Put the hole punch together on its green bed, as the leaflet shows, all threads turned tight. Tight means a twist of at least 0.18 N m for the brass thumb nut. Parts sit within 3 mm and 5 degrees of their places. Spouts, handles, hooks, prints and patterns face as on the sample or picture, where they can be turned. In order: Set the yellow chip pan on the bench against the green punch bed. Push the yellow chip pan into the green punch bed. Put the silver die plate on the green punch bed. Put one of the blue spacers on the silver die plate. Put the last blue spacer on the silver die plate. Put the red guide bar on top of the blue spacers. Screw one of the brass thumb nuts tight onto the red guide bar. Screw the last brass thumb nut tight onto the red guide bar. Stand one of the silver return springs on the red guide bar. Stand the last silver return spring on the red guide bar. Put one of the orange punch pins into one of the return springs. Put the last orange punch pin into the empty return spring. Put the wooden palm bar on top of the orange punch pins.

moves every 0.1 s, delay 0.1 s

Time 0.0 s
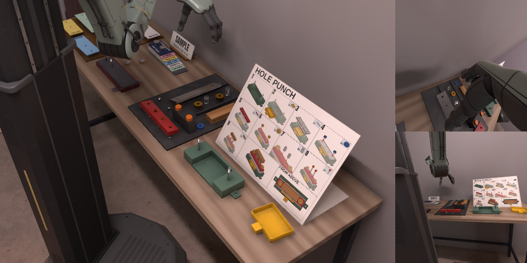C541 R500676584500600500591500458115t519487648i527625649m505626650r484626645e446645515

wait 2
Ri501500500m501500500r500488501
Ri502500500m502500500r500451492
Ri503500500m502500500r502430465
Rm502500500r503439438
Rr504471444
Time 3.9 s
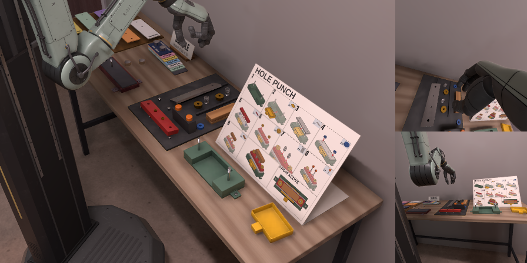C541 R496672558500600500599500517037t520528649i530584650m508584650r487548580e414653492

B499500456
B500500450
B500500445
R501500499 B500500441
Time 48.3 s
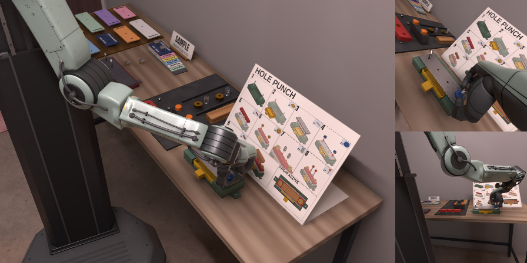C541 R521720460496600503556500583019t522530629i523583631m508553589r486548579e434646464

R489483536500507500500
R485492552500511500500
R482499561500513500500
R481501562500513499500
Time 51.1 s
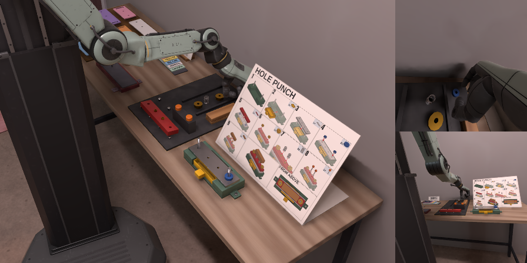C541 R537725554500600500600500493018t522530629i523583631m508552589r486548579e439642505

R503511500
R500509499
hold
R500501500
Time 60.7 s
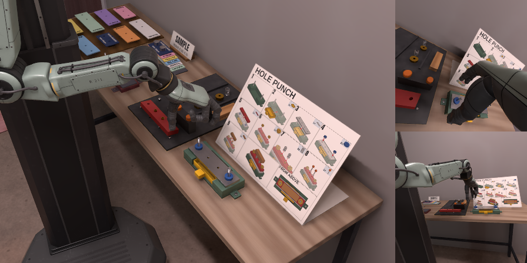C541 R493702499500600499596500527093t519500649i530613651m508613650r486548579e380651476

R464498543498490505500t500511500i500494500m500489500
R464501542498490506500t500511500i500491500m500489500
R466507542499491506500t500510500i500489500m500489500
R466517541499491505500t500508500i500489500m500495500
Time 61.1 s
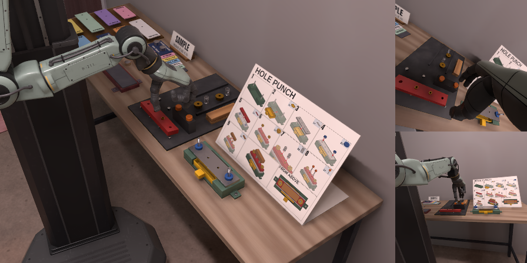C541 R477700517493600495591509540070t519513649i531605650m508599650r486548579e378650468

R470525536499491505500t500501500i500489500m500495500
R477530527499493504500t500501500i500495500
R485529518500495503500t500498500i500499500m500499500
R491523512501497502500t500504500i500499500m500498500r500500499
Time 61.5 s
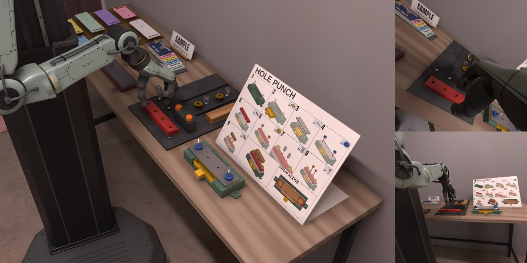C541 R464710532488599490585516551054t519519649i531593650m508592650r486548579e382650463

R495514506t500501500m500499500r500500501
R498506502500499501500i500499500r500500501
Rt500500499i500499500m500501500r500500501
Rt500501500i500499500
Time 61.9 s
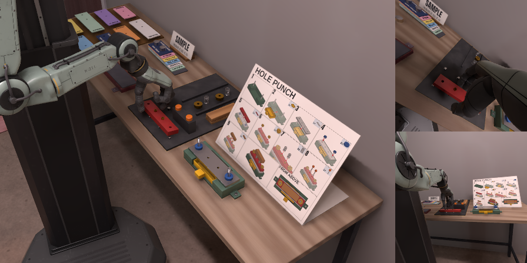C541 R461717536486598490583517553051t520521649i531592650m508591650r486548580e384651463

hold
R502503502
R505508506501500499500
R506513508
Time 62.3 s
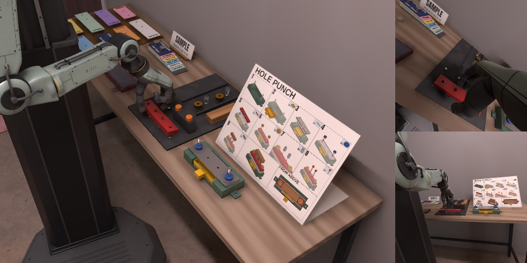C541 R462718536486599490583517554051t520522649i531591650m508591650r486548580e384651464

R505514507
R503513504
R501511501
R500507500
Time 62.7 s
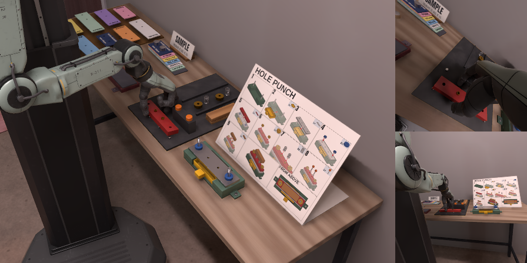C541 R464724539486599491583517554050t520522649i531591650m508592650r486548580e387651466

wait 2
R500500500
hold
R499501500501500498500t500504500i500496500m500496500
R499502499503500495500t500505500i500495500m500495500
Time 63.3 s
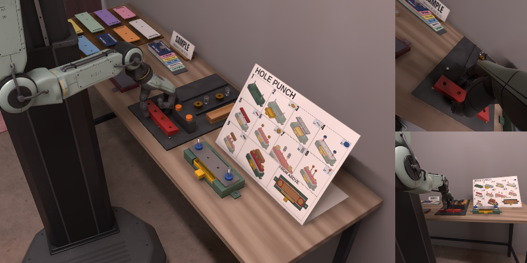C541 R464725539486599491583516554050t520522649i531591650m508592650r486548580e387652466

R498502498504500495500t500505500i500495500m500495500
R499501499t500504500i500495500m500495500
Rt500504500i500495500m500495500
Rt500504500i500495500m500495500
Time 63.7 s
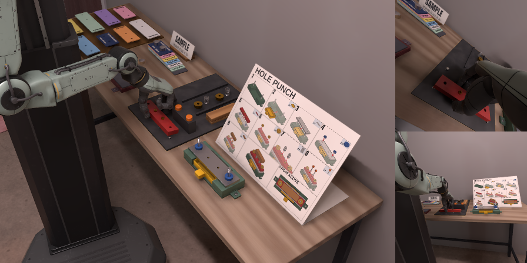C541 R464726539492600495583509554040t520527649i531586650m508586650r486548580e384651463

Rt500505499i500497499m500498499r500500499
Rt501518496i499493498m500493497r500500497
Rt502530491i498487496m499488495r500500496
Rt503532490i498484496m499485495
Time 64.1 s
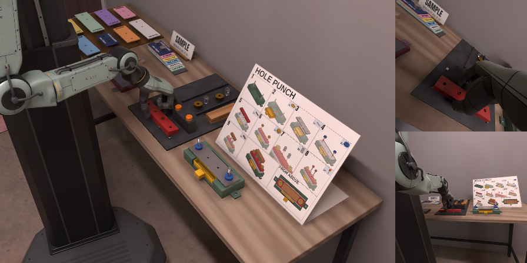C541 R464726539492600495583510554035t520529649i531583650m508584650r486549579e384651463

Rt503532489i498483495m499484494r500500496
R500494499
R501482498r500500497
R505470494r500501497
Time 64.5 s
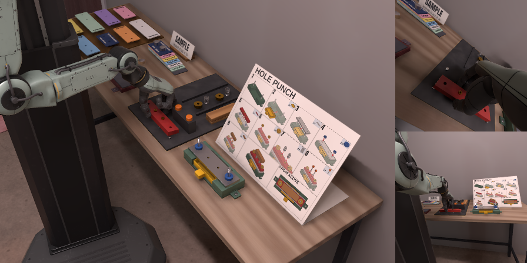C541 R464725539492600495583510554033t520531648i530583650m508583649r486549574e384651463

R510460487500500499500
R516461478501500498500r500501497
R522471470501500497500
R524480466501500497500r500501497
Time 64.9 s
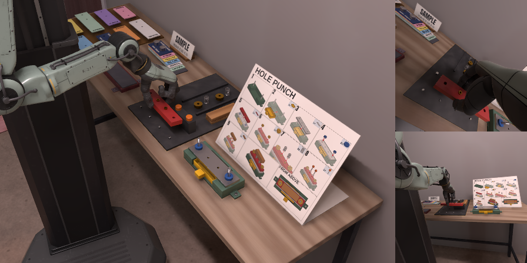C541 R468710533493600496584508554033t520531648i530583650m508583649r486550571e380650463

R525489465501500498500
R526497465500500498500
R526499465500500497500i499483496r500501499
R526500464500500497500
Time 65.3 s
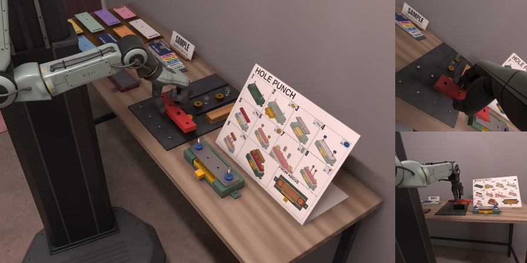C541 R479705517497600498584504555033t520531648i530583650m508583649r486551568e377650470

R527500463500501497500
R528499462501501497500
R530499458501500497500
R531499456500500497500
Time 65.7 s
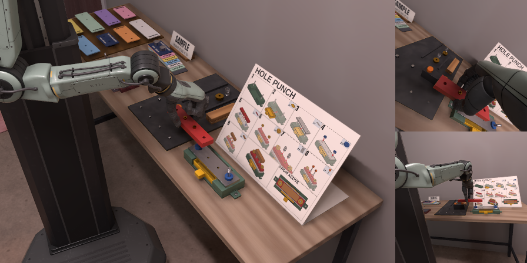C541 R492705501501600501584499554033t520531648i531583650m508583650r486551568e382652478

R529499460500500497500
R525500467500500497500
R516503477500500498500
R508505488
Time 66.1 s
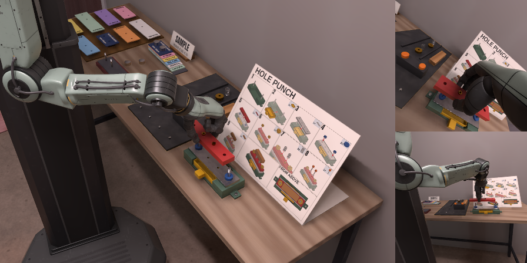C541 R505705483505600503584494555033t520530648i531583650m508583650r486551568e395653479

R503504496
hold
hold
R500499500500500499500
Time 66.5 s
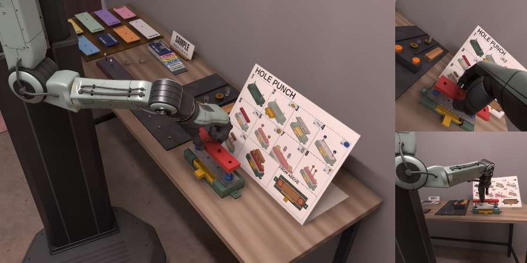C541 R507707480506600503584494555033t520530648i531583650m508583650r486551568e398653479

R499502500
R499506500500501499500
R499506500
R499504500
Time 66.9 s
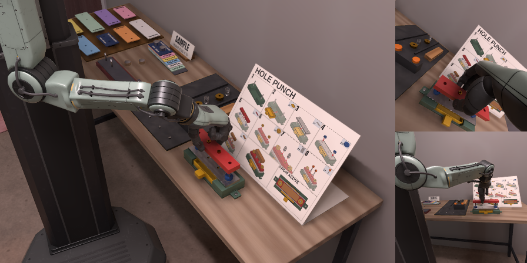C541 R507709480507600503584493554033t520530648i531583650m508583650r486551568e397653479

R500502500
hold
hold
hold
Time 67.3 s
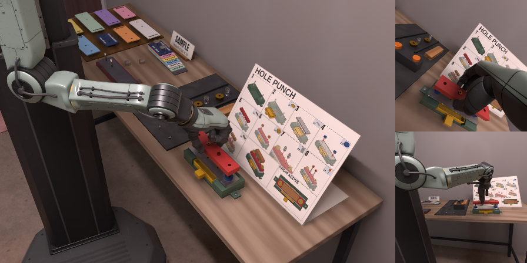C541 R507710480507600503584492554033t520530648i531583650m508583650r486551568e397653479

R500505500
R500512500
R499513500
R499510500
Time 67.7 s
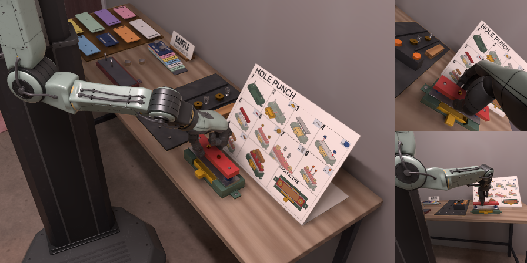C541 R507714480507600503584492554033t520530648i531583650m508583650r486551568e397653479

R500508500
R500505500
hold
hold
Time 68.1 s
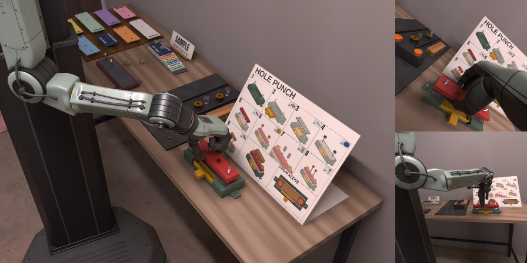C541 R507717480507600503584492554033t520531648i531583650m508583649r486551568e397653479

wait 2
Rt504531489
hold
R500500500
hold
Rt502516496i499491498m500492498
Rt500500501i500499500m500499500
Rt500499500i500501500m500501500
R499501500
Rt500501499i500501500m500501500
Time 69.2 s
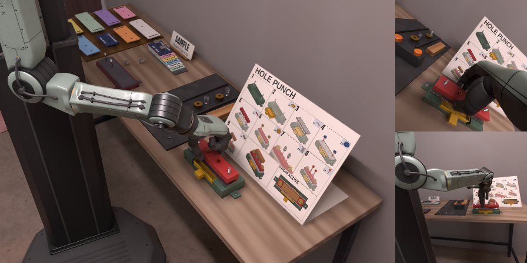C541 R507717480507600503584492554037t520528649i531583650m508584650r486551568e397653479

Rt500500499i500501500m500501500
Rt500496500i500505500m500505500r500500501
R500500500t500493500i500507500m500507500r500498505
Rt500494501i500505500m500505500r500499506
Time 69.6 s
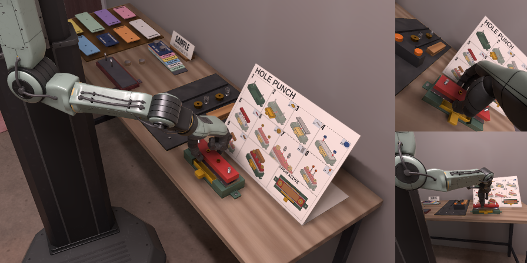C541 R507717480507600503584492554042t520526648i531587650m508588650r486551568e397653479

Rt500498501i500501500m500501500r500499506
R500494500m500498500r500499506
R500484501t500501500r500499506
R506478507500496500500m500499500r500499504
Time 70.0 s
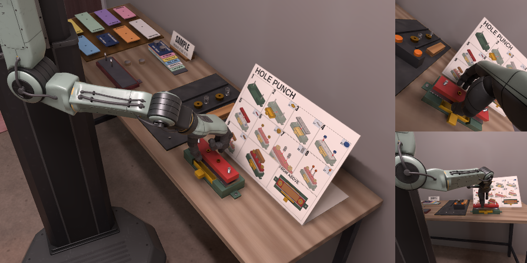C541 R507715480507600503584492554048t519522649i531590650m508590650r486549576e397653479

R515476519500490501500
R516480533500484501500
R509488546499480501500r500500501
R499495555499479502500
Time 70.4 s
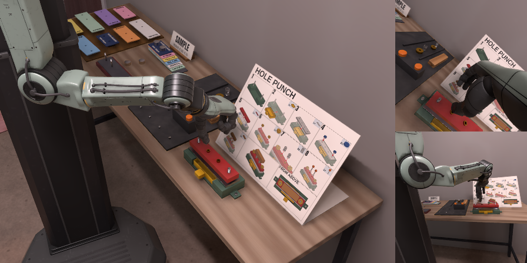C541 R512706491506600503573493568048t519522649i531590650m508589650r486549579e404653478

R492499558500478502500
R488505558500478501500
R488509557500477501500
R487514555499476501500
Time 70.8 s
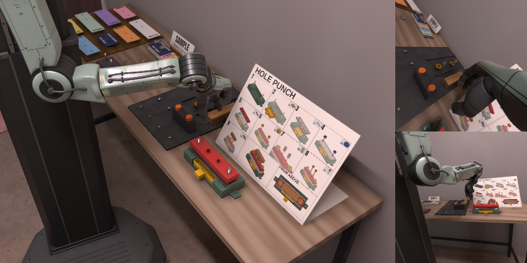C541 R508707517503600502546497589048t519523649i531590650m508589650r486549580e411653479

R487518553499475501500
R487519548500477501500
R488517540500481501500
R490513531500485500500
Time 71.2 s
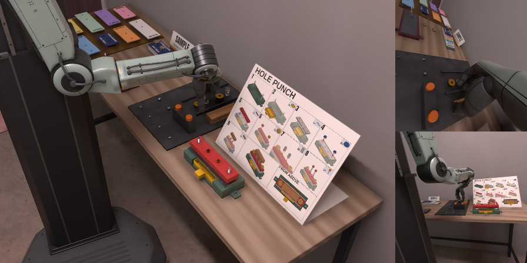C541 R503714539501600500512500599048t519523649i531590650m508590650r486549580e420651483

R493509521500489500500
R496506512501494500500
hold
hold
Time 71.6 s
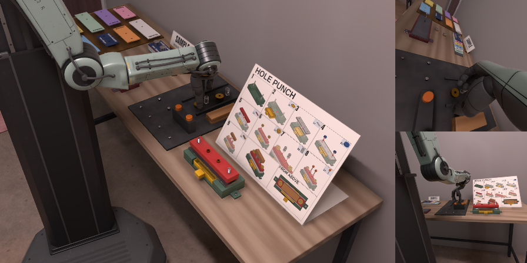C541 R500718547501600500498500600048t519523649i531590650m508589650r486549580e425650487

R500499500500500500500
hold
R501500500
R500502502t500504500i500496500m500496500
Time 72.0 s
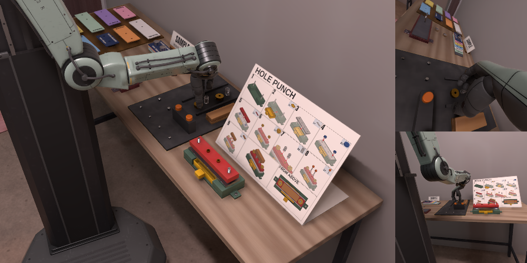C541 R500718547501600500497500600048t519523649i531590650m508589650r486549580e426650487

R498504506t500505500i500494500m500495500
R497506508500500501500t500505500m500495500
R496507509t500505500i500496500m500496500
R497508507t500507499i499496499m500496499r500500499
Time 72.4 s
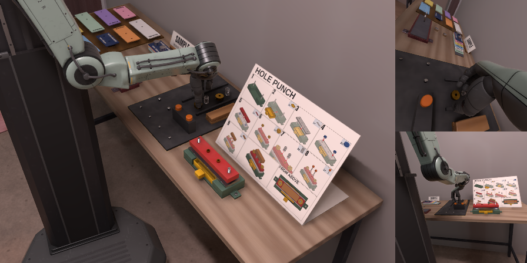C541 R499720550500600500498500600038t520527649i531584650m508584650r486549580e426649488

R499511503t500501500i500498500m500499500r500499500
R500512500t500503499i499498499m500498499
R500511499t500498500i500501500m500500501
R500508500t500499500
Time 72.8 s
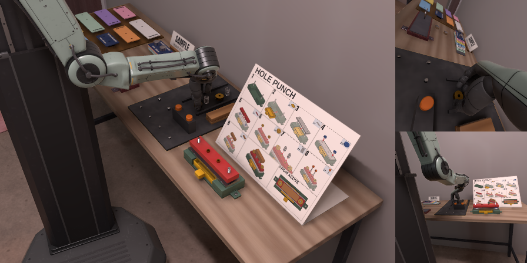C541 R499725551500600500497500600031t520531648i530581649m508582649r486548580e427649489

Rr500501500
hold
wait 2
Rt500503500i500498500m500496499
Rt500504500i500496500m500494499
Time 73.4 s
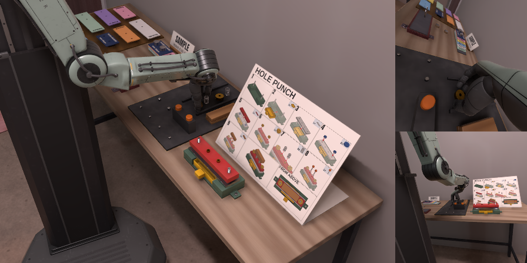C541 R499726551500600500497500600033t520530648i531582650m508582650r486549580e427649489

Rt500504500
Rt500504500i500496500m500495500
Rt500499500i500496500m500501500
Rm500501500
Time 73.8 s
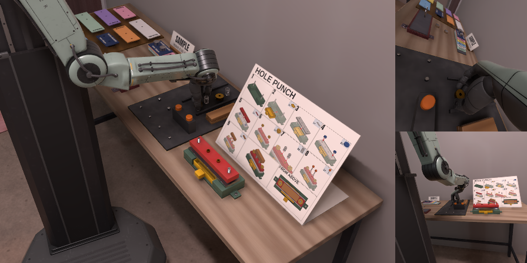C541 R499726551500600500497500600025t520533649i531578650m508577650r486549580e427649489

Ri500496500
Ri500496500
Ri500496500
Ri500496500
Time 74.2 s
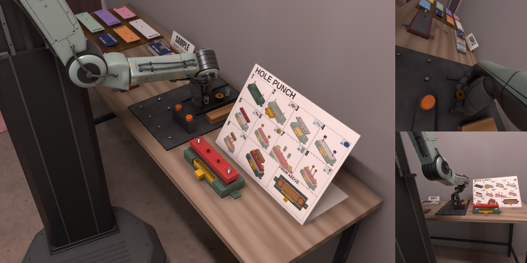C541 R499726551500600500497500600024t520532648i531574650m508578650r486549580e427649489

Rt500505499i500499499m500498499r500500499
Rt501510498i499498499m500496499r500500496
R500494498
R501484496i499496499m500496499r500500496
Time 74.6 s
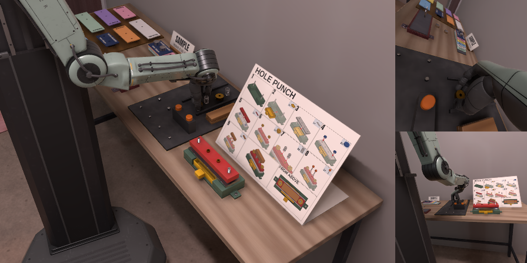C541 R499726551500600500497500600021t519534648i531572649m508576649r486549579e427649489

R504481484t501509498i499495498m500495498r500500497
R507485466500501500500t501511498i499494498m500494498r500500497
R511488452t501513497i499493498m499494498r500500497
R514489444500501500500t501515496i499493498m499493497r500501497
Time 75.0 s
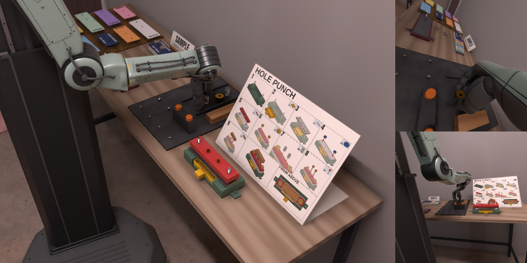C541 R500720543500600500498500600020t520535648i530572649m508576649r486549574e425650486

R514490440500502500500t501516495i499492497m499492497r500501497
R514490439499502501500r500501497
R515489440499502501500t501517495i499491497m500491497r500501497
R515489440
